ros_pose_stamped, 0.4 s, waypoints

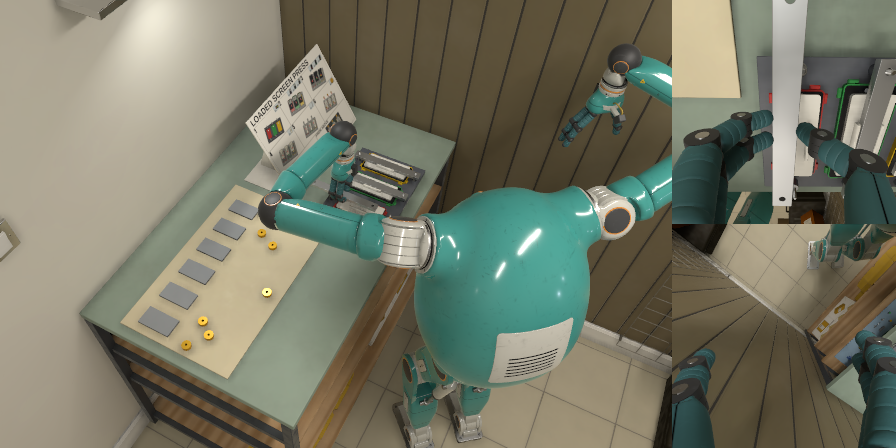R 267 -350 1153, 0 0 -100, 0 100 0, 126, tips 0 -75 146, 12 74 147, -12 74 147. L 443 265 891, 0 -1 -100, 73 -69 1, 20, tips 0 20 145, 12 -18 146, -12 -17 146. Base. Camera -711 571 2262, 60 -15 -79, -23 -97 0
right_pose: {position: {x: 0.2674, y: -0.3497, z: 1.1530}, orientation: {x: 0.000, y: 1.000, z: -0.001, w: 0.000}}
right_gripper: {position: 0.1261}
right_thumb: {thumb_x: 0.0000, thumb_y: -0.0749, thumb_z: 0.1456}
right_index: {index_x: 0.0115, index_y: 0.0736, index_z: 0.1467}
right_middle: {middle_x: -0.0115, middle_y: 0.0736, middle_z: 0.1467}
left_pose: {position: {x: 0.4428, y: 0.2647, z: 0.8911}, orientation: {x: 0.919, y: 0.395, z: -0.005, w: 0.005}}
left_gripper: {position: 0.0204}
left_thumb: {thumb_x: 0.0000, thumb_y: 0.0200, thumb_z: 0.1452}
left_index: {index_x: 0.0115, index_y: -0.0178, index_z: 0.1461}
left_middle: {middle_x: -0.0115, middle_y: -0.0170, middle_z: 0.1462}
base: {forward: 0.0000, left: 0.0000, turn_left: 0.000}

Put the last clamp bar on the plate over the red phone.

right_pose: {position: {x: 0.2673, y: -0.3501, z: 1.1530}, orientation: {x: 0.000, y: 1.000, z: 0.000, w: 0.000}}
left_pose: {position: {x: 0.4487, y: 0.2437, z: 0.8838}, orientation: {x: 0.916, y: 0.401, z: -0.004, w: 0.006}}
left_gripper: {position: 0.0056}
left_thumb: {thumb_x: 0.0000, thumb_y: 0.0152, thumb_z: 0.1439}
left_index: {index_x: 0.0115, index_y: -0.0146, index_z: 0.1452}
left_middle: {middle_x: -0.0115, middle_y: -0.0115, middle_z: 0.1444}
base: {forward: 0.0000, left: -0.0001, turn_left: 0.000}
